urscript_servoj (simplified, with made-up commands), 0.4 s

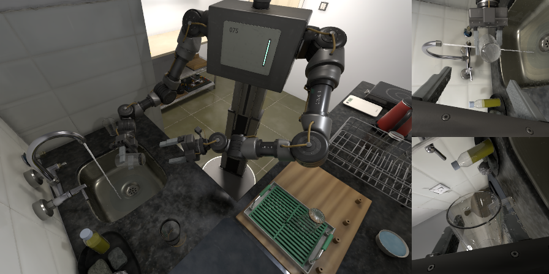R joints 14 21 14 69 -62 8 -70, 608 -300 986, 74 66 -12, -25 10 -96, 58. L joints 60 14 -108 96 21 -25 -33, 522 -141 1058, 50 -83 -25, -5 26 -96, 90. Torso joints 916. Base. Camera 876 198 1637, -63 -31 -72, -46 89 3
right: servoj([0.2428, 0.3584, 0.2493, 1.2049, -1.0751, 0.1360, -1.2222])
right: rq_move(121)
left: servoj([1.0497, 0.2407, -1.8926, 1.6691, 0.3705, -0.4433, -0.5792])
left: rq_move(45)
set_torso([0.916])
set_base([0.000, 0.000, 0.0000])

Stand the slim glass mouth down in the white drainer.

right: servoj([0.2099, 0.2928, 0.2099, 1.5385, -1.1582, -0.0913, -0.9293])
right: rq_move(144)
left: servoj([1.0490, 0.2406, -1.8931, 1.6697, 0.3715, -0.4444, -0.5808])
set_base([0.000, 0.000, -0.0001])
